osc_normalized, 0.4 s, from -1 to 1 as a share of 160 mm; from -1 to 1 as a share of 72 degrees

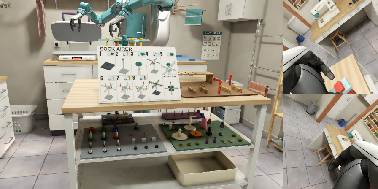R 377 -421 1235, 5 0 -100, 100 0 5, 27, tips 15 18 124, 15 76 125, 6 44 75. L 359 8 1197, -1 4 -100, -89 45 3, 18, tips 15 -24 124, 15 -70 125, 7 -43 74. Base. Camera 1550 1126 1208, -78 -57 -27, -59 80 2

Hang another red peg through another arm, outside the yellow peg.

[0.000, 0.000, 0.000, 0.000, 0.000, 0.000, 0.44, 0.000, 0.000, 0.000, 0.000, 0.000, 0.000, 0.000, 0.000, 0.000, 0.038, 0.316, 0.248, 0.013, -0.001, 0.239, 0.74, 0.007, -0.031, -0.006, 0.004, 0.027, -0.006, 0.000, 0.000, 0.000, 0.000, 0.000, 0.000]
